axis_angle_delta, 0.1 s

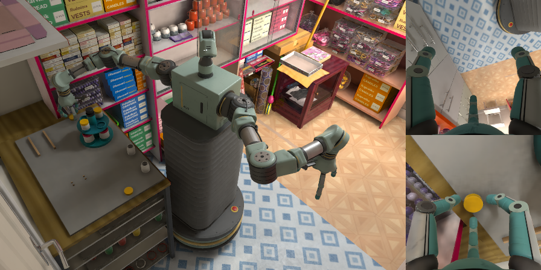R 362 -687 40, 0 0 -100, 94 33 0, 55, tips 0 -35 146, 31 17 146, -31 18 147. L 49 606 244, 0 0 -100, 0 -100 0, 142, tips 0 82 147, 71 -41 147, -71 -41 147. Base. Camera 967 752 1270, -56 -44 -70, -64 76 3

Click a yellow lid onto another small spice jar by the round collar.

right position: 0.0 0.0 -1.3; rotation: -0.28 -0.82 -0.50 0.1; gripper: 5.5; thumb: 0.0 0.0 0.0; index: 0.0 0.0 0.0; middle: 0.0 0.0 0.0
left position: 0.0 0.0 0.0; rotation: -0.98 -0.17 -0.05 0.1
base: 0.0 0.0 0.0
